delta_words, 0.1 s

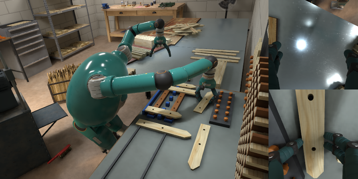R 356 659 950, -1 100 0, -79 -1 61, 41, tips 0 -30 145, 12 29 147, -12 29 146. L 154 547 1446, 0 100 0, -99 0 14, 126, tips 0 75 145, 12 -74 147, -12 -74 147. Base. Camera 691, -5 50 86, 100 9 0

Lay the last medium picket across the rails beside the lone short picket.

R left 10 up 23 near 3 cw 4 close 15t500509498i500491499m500493499 L right 0
